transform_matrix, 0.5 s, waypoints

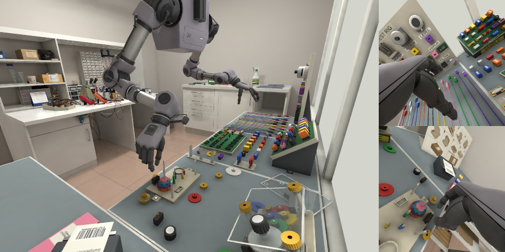R 196 -468 87, -9 -4 -100, 18 -98 2, 12, tips 15 27 125, 22 64 126, 5 44 74, -11 40 66, -27 38 59. L 289 320 189, 24 0 -97, -97 0 -24, 96, tips 15 12 123, 26 -105 124, 5 -106 125, -16 -106 122, -40 -102 103. Base. Camera 576 -824 391, -52 80 -31, 84 54 -1
right matrix: 0.980 0.181 -0.086 0.196 0.178 -0.983 -0.041 -0.468 -0.092 0.025 -0.995 0.087; gripper: 0.012; thumb: 0.015 0.027 0.125; index: 0.022 0.064 0.126; middle: 0.005 0.044 0.074; ring: -0.011 0.040 0.066; little: -0.027 0.038 0.059
left matrix: -0.004 -0.971 0.240 0.289 -1.000 0.004 0.000 0.320 -0.001 -0.240 -0.971 0.189; gripper: 0.096; thumb: 0.015 0.012 0.123; index: 0.026 -0.105 0.124; middle: 0.005 -0.106 0.125; ring: -0.016 -0.106 0.122; little: -0.040 -0.102 0.103
base: 0.000 0.000 0.000

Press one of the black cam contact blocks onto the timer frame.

right matrix: 0.891 0.455 -0.010 0.197 0.455 -0.891 0.001 -0.470 -0.008 -0.005 -1.000 0.058; gripper: 0.001; thumb: 0.015 0.034 0.124; index: 0.021 0.057 0.125; little: -0.027 0.038 0.058
left matrix: -0.004 -0.971 0.240 0.290 -1.000 0.004 0.001 0.320 -0.002 -0.240 -0.971 0.189
